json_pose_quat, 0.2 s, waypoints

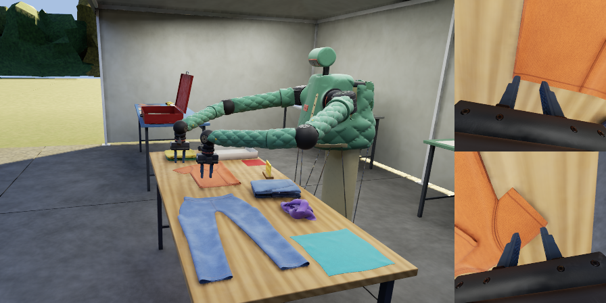R 992 -76 63, 4 1 -100, 100 0 4, 36. L 899 233 63, 5 0 -100, -100 0 -5, 36. Base. Camera 1311 1872 644, -30 -92 -25, -95 30 3
{"right": {"position": [0.992, -0.076, 0.063], "rotation": [0.013, 0.706, 0.708, 0.016], "gripper": 0.036}, "left": {"position": [0.899, 0.233, 0.063], "rotation": [0.015, -0.706, 0.708, -0.018], "gripper": 0.036}, "base": [0.000, 0.000, 0.000]}

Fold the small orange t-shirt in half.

{"right": {"position": [1.007, -0.076, 0.038], "rotation": [0.003, 0.707, 0.708, 0.002]}, "left": {"position": [0.915, 0.233, 0.039], "rotation": [0.001, -0.706, 0.708, -0.004]}, "base": [0.000, 0.000, -0.001]}
